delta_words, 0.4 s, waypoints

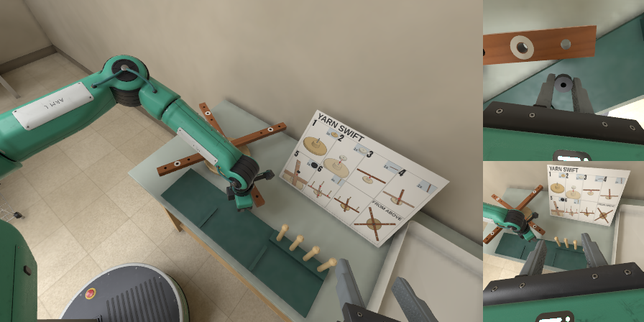R 163 287 34, 24 64 73, 95 0 -30, 56. L 21 718 322, 0 100 -1, 21 -1 -98, 27. Base. Camera 779, 3 82 58, 100 -4 0

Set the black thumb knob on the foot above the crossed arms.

R right 0 tipaway 0 L left 10 up 42 away 53 ccw 35 close 27 B500500500
